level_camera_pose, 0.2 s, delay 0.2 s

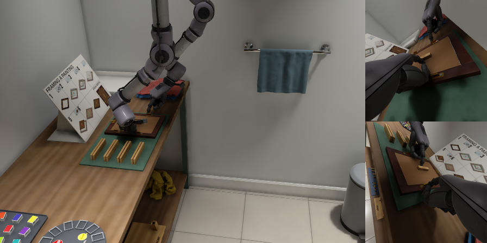R -160 972 1768, -9 99 -5, -88 -10 -47, 0, tips 33 78 94, 26 110 121, 5 40 64, -11 37 59, -27 37 54. L -273 983 1556, -2 99 15, 13 15 -98, 0, tips 33 -78 95, 27 -117 118, 5 -40 64, -11 -38 59, -27 -36 55. Base. Camera 996, -2 51 86, 100 4 0
R460743692491599495412490453000t500500500i500500500m500500500r500500500l500500500 L432746639498599515513515402000t500500500i500500500m500500500r500500500l500500500 B500500500

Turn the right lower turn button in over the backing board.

R459744688493599493428490431000t501500501i501501500m500501501r500500501 L432748639498599511514511402000i499511505m500500501l500501500
